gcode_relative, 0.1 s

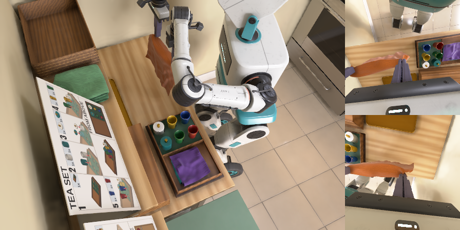R 418 -201 288, 5 2 -100, 34 -94 0, 2. L 350 -17 288, 5 1 -100, -34 94 -1, 2. Base. Camera 437 776 1230, -6 -49 -87, -100 7 3

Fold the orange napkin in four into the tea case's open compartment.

T1 G91 G1 X0.0 Y0.0 Z0.0 A0.0 B0.0 C0.0 S0.0
T2 G91 G1 X-0.6 Y0.5 Z0.0 A0.0 B0.0 C0.0 S1.0
